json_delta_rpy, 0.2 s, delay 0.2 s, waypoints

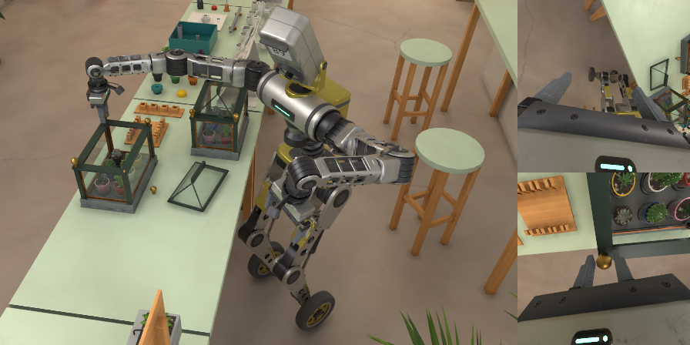R 511 -561 205, 0 0 -100, 61 79 0, 33. L 419 374 382, 0 -26 -97, 0 -97 26, 110. Base. Camera 1031 1019 1315, -48 -58 -66, -79 61 4

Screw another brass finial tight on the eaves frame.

{"right": {"position": {"x": -0.2, "y": -0.1, "z": 0.1}, "rotation": {"roll": 0.0, "pitch": 0.1, "yaw": -0.4}, "grip": 0.14}, "left": {"position": {"x": 0.5, "y": -0.6, "z": 0.0}, "rotation": {"roll": 0.3, "pitch": 0.0, "yaw": 0.1}}, "base": {"forward": -0.2, "left": 0.0, "turn_left": 0.0}}
